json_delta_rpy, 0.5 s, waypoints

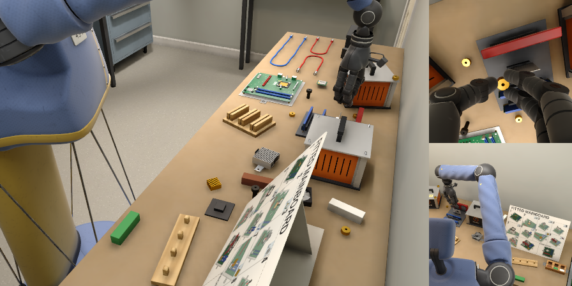R 935 55 107, 1 0 -100, -73 -69 -1, 8, tips 0 -15 175, 15 14 177, -15 16 178. Base. Camera 463 -979 662, 4 82 -57, 100 -4 1

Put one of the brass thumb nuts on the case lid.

{"arm": {"position": {"x": -2.6, "y": -102.0, "z": 36.6}, "rotation": {"roll": -0.1, "pitch": 0.1, "yaw": 54.2}, "grip": 0.00, "thumb": {"thumb_x": 0.0, "thumb_y": 7.0, "thumb_z": -2.6}, "index": {"index_x": 0.0, "index_y": -4.4, "index_z": -1.2}, "middle": {"middle_x": 0.0, "middle_y": -6.3, "middle_z": -2.4}}, "base": {"forward": 0.6, "left": -0.4, "turn_left": 0.0}}
